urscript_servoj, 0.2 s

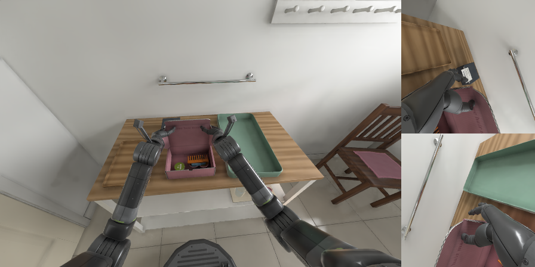R joints 26 12 -30 109 -4 -66 139, 579 -70 204, 72 67 -16, 51 -68 -52, 80, tips 15 33 124, 21 106 124, 4 150 106, -17 141 101, -39 126 82. L joints 21 7 -21 111 -4 -65 129, 578 91 206, 74 -66 -16, -50 -69 52, 79, tips 15 -33 124, 21 -104 125, 4 -149 106, -17 -142 101, -38 -122 86. Torso joints 316. Base. Head -5 42. Camera 87 -7 633, 72 -6 -69, -9 -100 0
servoj([0.4491, 0.2176, -0.5196, 1.9073, -0.0653, -1.1489, 2.4295]) # right
rq_move(43) # right
set_thumb([0.015, 0.033, 0.124]) # right
set_index([0.021, 0.106, 0.124]) # right
set_middle([0.004, 0.150, 0.106]) # right
set_ring([-0.017, 0.141, 0.101]) # right
set_little([-0.039, 0.126, 0.082]) # right
servoj([0.3720, 0.1155, -0.3598, 1.9321, -0.0677, -1.1372, 2.2468]) # left
rq_move(46) # left
set_thumb([0.015, -0.033, 0.124]) # left
set_index([0.021, -0.104, 0.125]) # left
set_middle([0.004, -0.149, 0.106]) # left
set_ring([-0.017, -0.142, 0.101]) # left
set_little([-0.038, -0.122, 0.086]) # left
set_torso([0.316])
set_base([0.000, 0.000, 0.0000])
set_head([-0.0869, 0.7322])

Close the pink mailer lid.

servoj([0.4314, 0.1413, -0.5756, 1.8972, -0.2578, -1.1877, 2.5682]) # right
set_index([0.021, 0.105, 0.124]) # right
set_middle([0.004, 0.149, 0.106]) # right
set_little([-0.041, 0.125, 0.084]) # right
servoj([0.3634, 0.0715, -0.4447, 1.9230, -0.2557, -1.1511, 2.4241]) # left
rq_move(47) # left
set_index([0.021, -0.106, 0.124]) # left
set_middle([0.004, -0.149, 0.105]) # left
set_ring([-0.018, -0.142, 0.101]) # left
set_little([-0.039, -0.124, 0.083]) # left
set_head([-0.0892, 0.7298])
